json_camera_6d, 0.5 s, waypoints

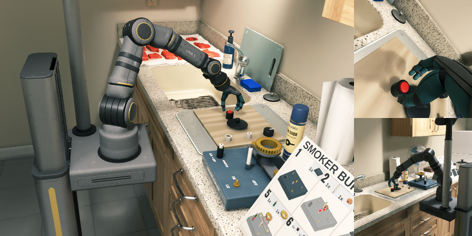R 220 -40 1436, -3 88 47, 97 -8 22, 44, tips 13 11 104, 20 68 105, 5 67 105. Base. Camera 1611, 4 -88 -47
{"arm": {"position": [0.220, -0.040, 1.436], "rotation": [-0.228, -0.464, 0.856, 0.973, -0.077, 0.218], "gripper": 0.044, "thumb": [0.013, 0.011, 0.104], "index": [0.020, 0.068, 0.105], "middle": [0.005, 0.067, 0.105]}, "base": [0.000, 0.000, 0.000]}

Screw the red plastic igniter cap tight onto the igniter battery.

{"arm": {"position": [0.219, -0.020, 1.446], "rotation": [-0.229, -0.463, 0.856, 0.973, -0.078, 0.218], "gripper": 0.044, "thumb": [0.013, 0.011, 0.104], "index": [0.020, 0.068, 0.105], "middle": [0.005, 0.068, 0.105]}, "base": [0.000, 0.000, 0.000]}
